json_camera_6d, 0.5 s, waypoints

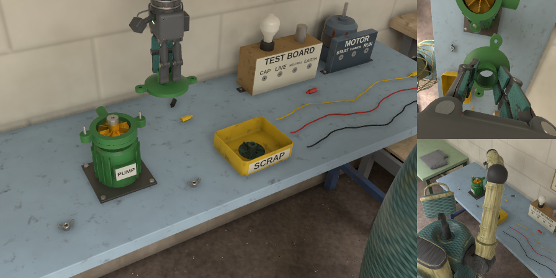R -97 -161 1016, -5 79 61, -39 -58 72, 39. Camera 1519, 5 -79 -62
{"arm": {"position": [-0.097, -0.161, 1.016], "rotation": [-0.920, 0.204, -0.336, -0.390, -0.579, 0.716], "gripper": 0.039}}

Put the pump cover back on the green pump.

{"arm": {"position": [-0.193, -0.110, 0.927], "rotation": [-0.873, 0.266, -0.409, -0.485, -0.558, 0.673], "gripper": 0.031}}
